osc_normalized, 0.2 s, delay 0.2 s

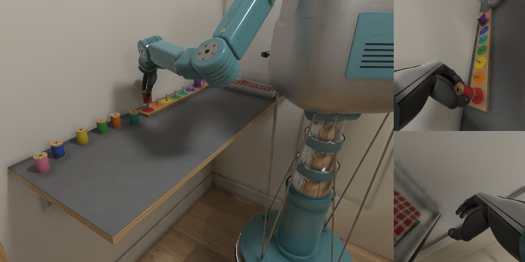R 423 -29 99, 20 -28 -94, 77 -55 33, 40, tips 15 19 124, 21 74 125, 4 74 125. L 218 589 77, 3 17 -98, -99 -11 -4, 27, tips 15 -23 124, 21 -66 126, 4 -64 125. Base. Camera -798 502 461, 88 -9 -47, -8 -100 3

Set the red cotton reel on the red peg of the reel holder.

[0.000, 0.000, 0.000, 0.000, 0.000, 0.000, 0.17, 0.000, 0.000, 0.000, 0.000, 0.000, 0.000, 0.000, 0.000, 0.000, 0.000, 0.001, -0.055, 0.000, 0.000, 0.000, 0.76, 0.000, 0.000, 0.000, 0.000, 0.000, 0.000, 0.000, 0.000, 0.000, 0.000, 0.000, 0.000]
